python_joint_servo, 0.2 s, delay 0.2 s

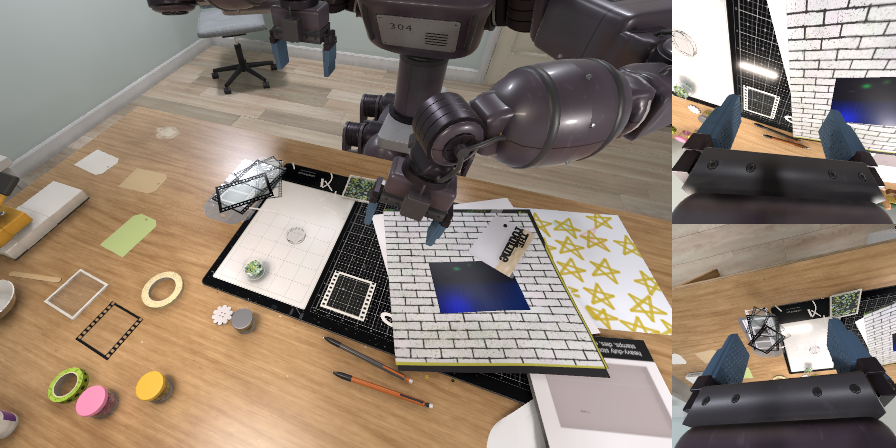R joints 118 79 -51 135 -72 101 -93, 559 -171 982, 0 0 -100, 0 100 0, 94. L joints 121 61 -74 93 90 -77 64, 807 101 870, 12 -17 -98, -6 98 -18, 94. Torso joints 56. Camera 1141 129 1272, -57 -25 -78, -36 93 -3
right.servo_j([2.064, 1.377, -0.882, 2.361, -1.255, 1.765, -1.625])
right.gripper.move(0.094)
left.servo_j([2.117, 1.060, -1.285, 1.618, 1.564, -1.346, 1.110])
left.gripper.move(0.094)
torso.move(0.056)

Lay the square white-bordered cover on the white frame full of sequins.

right.servo_j([2.064, 1.378, -0.881, 2.362, -1.254, 1.764, -1.625])
left.servo_j([2.291, 0.954, -1.509, 1.495, 1.505, -1.263, 1.120])
